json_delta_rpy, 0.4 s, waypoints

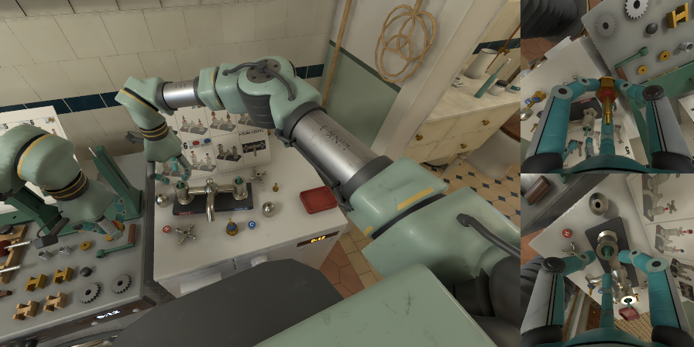R 578 44 1000, 0 0 -100, 39 -92 0, 39, tips 0 -27 147, 23 14 147, -24 14 147. L 459 203 1005, 0 0 -100, 8 100 0, 24, tips 0 20 147, 18 -10 146, -17 -10 147. Base. Head -22 49. Camera 100 -27 1481, 61 -25 -75, -38 -93 0

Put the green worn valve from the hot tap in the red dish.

{"right": {"position": {"x": 0.3, "y": -2.1, "z": 0.4}, "rotation": {"roll": 0.0, "pitch": 0.2, "yaw": 0.1}, "grip": 0.28, "thumb": {"thumb_x": 0.0, "thumb_y": 0.0, "thumb_z": 0.1}, "index": {"index_x": 0.8, "index_y": 0.3, "index_z": -0.6}, "middle": {"middle_x": -0.2, "middle_y": 0.1, "middle_z": 0.1}}, "left": {"position": {"x": -0.1, "y": -0.4, "z": 0.7}, "grip": 0.07, "thumb": {"thumb_x": 0.0, "thumb_y": -14.8, "thumb_z": -7.0}, "index": {"index_x": -17.0, "index_y": 10.7, "index_z": -9.5}, "middle": {"middle_x": 19.0, "middle_y": 12.5, "middle_z": -10.9}}, "head": {"pan": 0.1, "tilt": 0.0}}
